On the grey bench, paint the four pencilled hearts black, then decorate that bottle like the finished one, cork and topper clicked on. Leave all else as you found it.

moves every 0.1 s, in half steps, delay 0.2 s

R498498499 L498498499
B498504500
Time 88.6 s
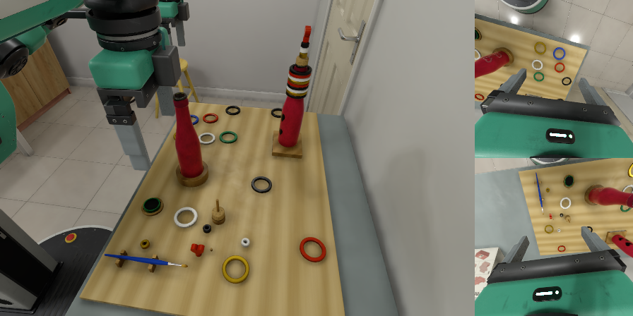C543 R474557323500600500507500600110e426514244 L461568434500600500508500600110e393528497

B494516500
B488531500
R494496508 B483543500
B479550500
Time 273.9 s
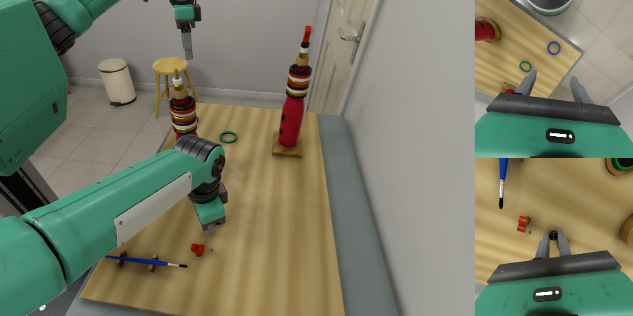C543 R486626331500600500461500592017e438543256 L467572442499600500477500597070e421526522

R530398510500524500500
R532400516500524500500
R529400521500524500500
R521402529500524500500e511454538
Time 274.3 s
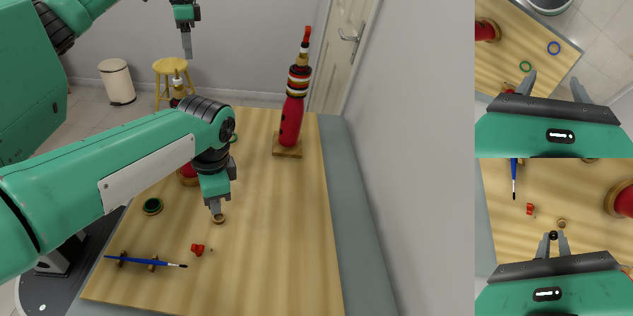C543 R491608332500600500474500597017e437535258 L467572442499600500477500597070e421526522

R513402538500524500500e510452541
R502404548500524500500e509452543
R488408552500524500500e504452541
R475416556500524500500e502452541
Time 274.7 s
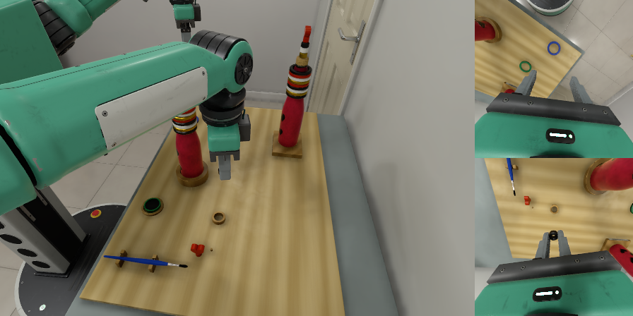C543 R497585339500600500494500600017e440522267 L467572442499600500477500597070e421526522

R466422560502524499500e499454540
R454428562502524499500
R448434564500524500500
R442438563500522500500
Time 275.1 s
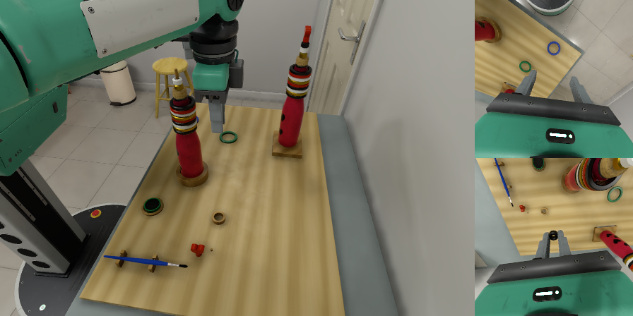C543 R493569350500600500510500599017e439514274 L467572442499600500477500597070e421526522

R439442562501522502500
R438446558502522501500e489456539
R444456550500520500500
R458472533500514500500
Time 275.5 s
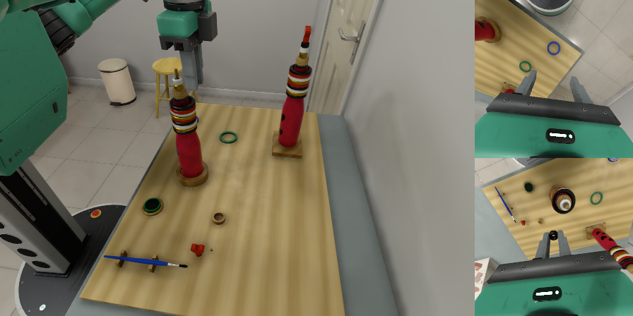C543 R480554366500600500529500596017e437502284 L467572442499600500477500597070e421526522

R473488521500508500500
R488502508
R494510502502502499500
R498508499
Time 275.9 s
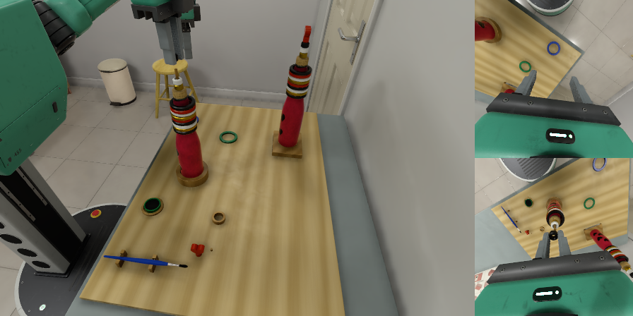C543 R472550373501600500538500593017e435498288 L467572442499600500477500597070e421526522

R498502499
hold
hold
hold
